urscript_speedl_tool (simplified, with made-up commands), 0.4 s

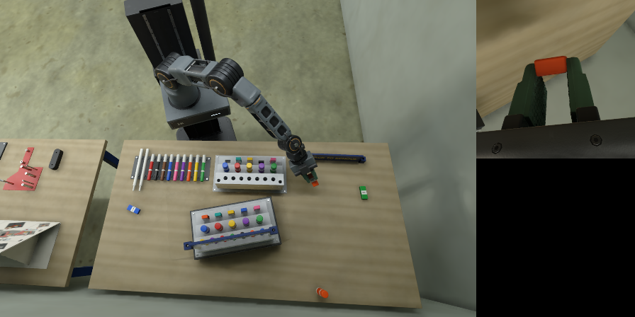R 242 974 307, 52 69 -51, 85 -44 29, 23. Base. Camera 1934, -6 92 38, 100 6 0

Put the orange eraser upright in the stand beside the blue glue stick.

speedl(in_tool([-0.014, -0.026, -0.079, 0.00, 0.12, 0.70]), a=5)
rq_move(255)
set_base([0.000, 0.000, 0.000])
